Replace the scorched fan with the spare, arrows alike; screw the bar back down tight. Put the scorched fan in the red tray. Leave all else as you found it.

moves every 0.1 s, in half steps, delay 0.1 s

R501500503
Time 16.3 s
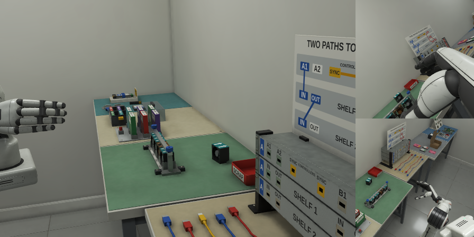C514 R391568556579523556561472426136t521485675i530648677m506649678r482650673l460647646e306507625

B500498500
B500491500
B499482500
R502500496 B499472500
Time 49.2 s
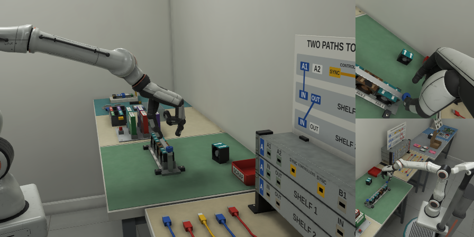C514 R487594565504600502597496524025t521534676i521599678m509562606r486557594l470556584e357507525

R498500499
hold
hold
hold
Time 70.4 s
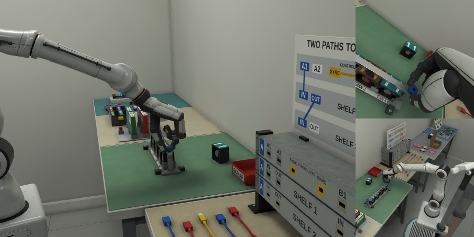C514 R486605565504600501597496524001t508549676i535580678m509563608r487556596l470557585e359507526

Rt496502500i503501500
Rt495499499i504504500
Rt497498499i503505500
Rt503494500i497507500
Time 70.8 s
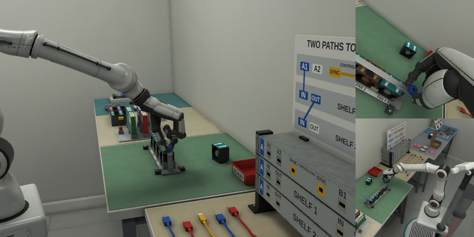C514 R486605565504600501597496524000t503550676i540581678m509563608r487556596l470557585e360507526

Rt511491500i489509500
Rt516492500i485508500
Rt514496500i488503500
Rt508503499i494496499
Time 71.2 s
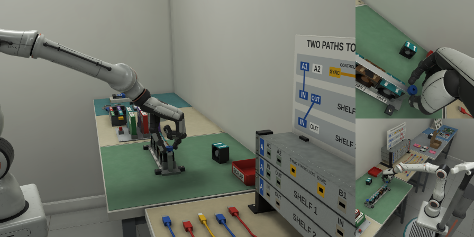C514 R486605565504600501597496524014t517541676i526591678m509563608r487556596l470557585e360507526

Rt503510498i498490498
Rt502514498i501487498
Rt499512498i502488498
Rt498512497
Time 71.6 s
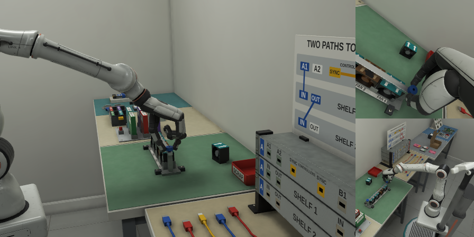C514 R486605565504600501597496524009t521545676i523586678m509563608r487556596l470557585e360507526

Rt497512497i503488496
Rt496513497i504487496
Rt496514497i506487496
Rt496516497i505486496
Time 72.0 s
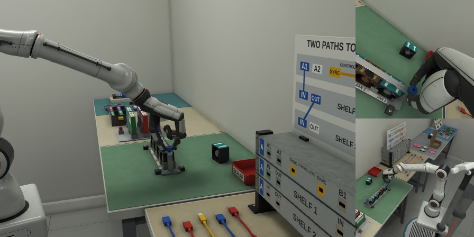C514 R486605565504600501597496524008t516545676i527585678m509563608r487556596l470557585e360507526

Rt497516497i504486496
Rt499516498i502486497
Rt501516498
Rt496503500i503499500
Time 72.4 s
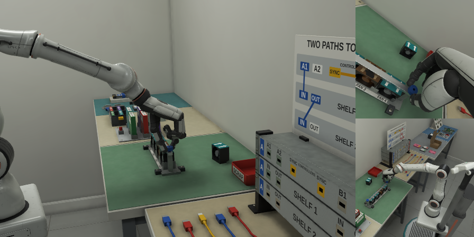C514 R486605565504600501597496524000t508549676i535579678m509563608r487556596l470557585e359507526

Rt495500499i504502500
Rt496499499i505503500
Rt500496500i500506500
Rt508492500i493508500
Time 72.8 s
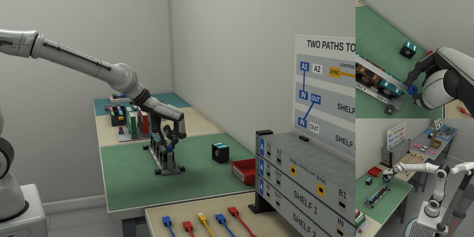C514 R486605565504600501597496524001t502549676i540581678m509563608r487556596l470557585e360507526

Rt515492500i486509500
Rt516494500i485506500
Rt510500500i490500500
Rt505507499i497492499
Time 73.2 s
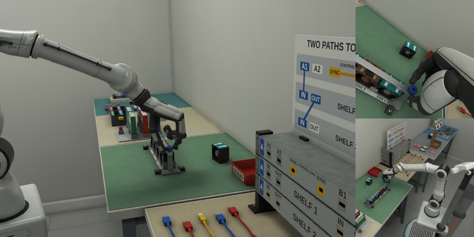C514 R486605565504600501597496524015t519541676i524591678m509563608r487556596l470557585e360507526

Rt502513497i501486497
Rt499513497i502487497
Rt498512497i502488497
Rt498512497i503488497
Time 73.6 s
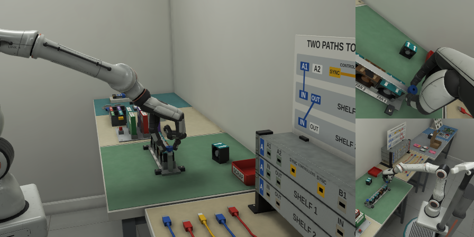C514 R486605565504600501597496524009t520545676i523586678m509563608r487556596l470557585e360507526

Rt497513497i504488496
Rt496514497i505487496
Rt496515497i505487496
Rt497516497i505486496
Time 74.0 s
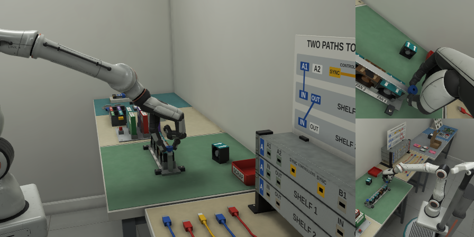C514 R486605565504600501597496524007t515546676i528585678m509563608r487556596l470557585e360507526

Rt498516498i503486497
Rt500516498i501486497
Rt496504500i503498500
Rt496502500i504501500
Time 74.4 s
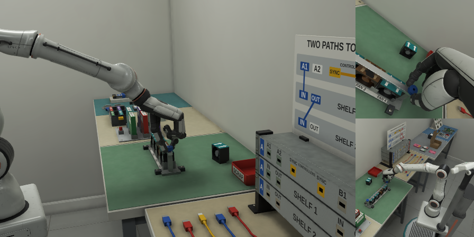C514 R486605565504600501597496524000t506550676i536579678m509563608r487556596l470557585e359507526

Rt495500500i504503500
Rt499498499i502504500
Rt505493499i495507500
Rt513491500i488509500
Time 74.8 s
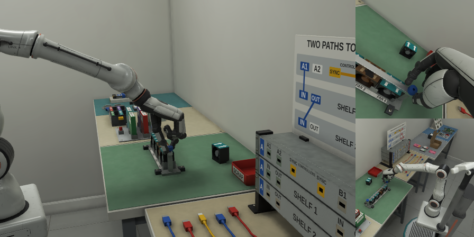C514 R486605565504600501597496524002t503549676i540583678m509563608r487556596l470557585e360507526

Rt516492500i485507500
Rt513497500i489502500
Rt507504499i495495499
Rt503511498i499489498
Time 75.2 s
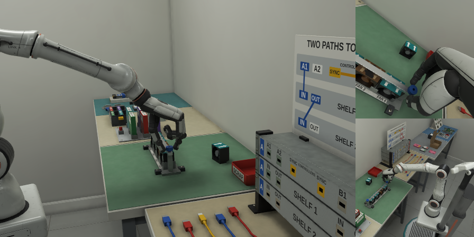C514 R486605565504600501597496524014t521541676i523590678m509563608r487556596l470557585e360507526

Rt501514497i501487497
Rt498512497i502488497
hold
Rt497512498i504488497
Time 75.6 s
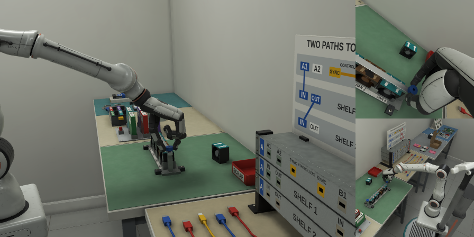C514 R486605565504600501597496524009t521545676i523586678m509563608r487556596l470557585e360507526

Rt496513497i505487496
Rt495515497i505487496
Rt496515497i505486496
Rt497516498i503486497
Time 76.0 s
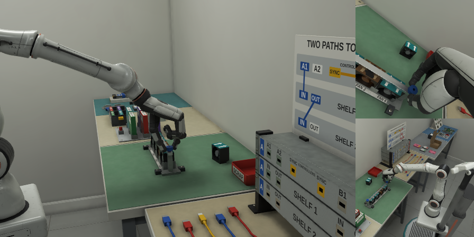C514 R486605565504600501597496524006t514546676i530584678m509563608r487556596l470557585e360507526

Rt499516498i502486497
Rt501516498
Rt503510499i500492498
Rt500504499i502498499
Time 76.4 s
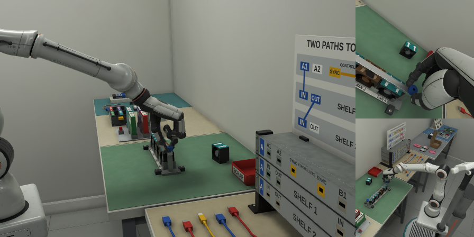C514 R486605565504600501597496524000t506551677i536578678m509563608r487556596l470557585e359507526

Rt496499499i504503500
Rt497498499i503505500
Rt502494500i497508500
Rt511491500i490509500
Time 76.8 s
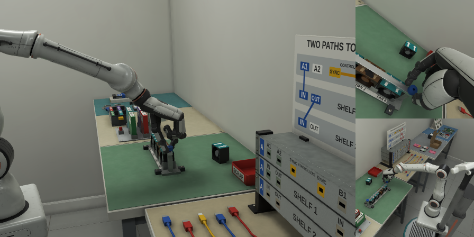C514 R486605565504600501597496524002t503549676i540582678m509563608r487556596l470557585e360507526

Rt516492500i485508500
Rt499500500i501500500
Rt499501501i499500501m500500499
Rt506499500i493502500m500499498r499501498l500499499
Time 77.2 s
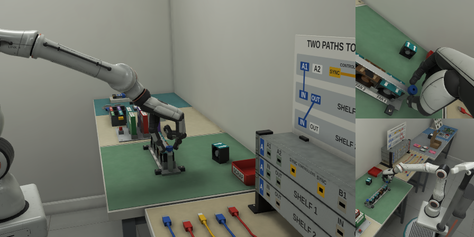C514 R486605565504600501597496524012t512542676i532589678m509563608r487556596l470557585e360507526

hold
Rt507508500i494500500
Rt502505500i498496500
Rt501501500i500495500
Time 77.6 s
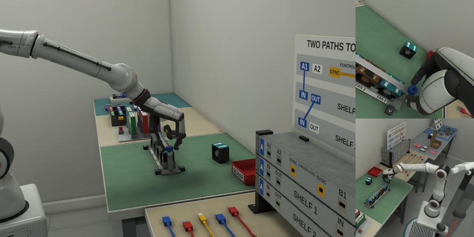C514 R486605565504600501597496524011t520544677i522591678m509562606r486557594l470556584e360507526

Rt501498500i501494500
Rt501504499i500497499r500500499
Rt501510498i500495498m500500497r500500497l500500498
Rt501513497i501492497m500499495r500500496l501500496
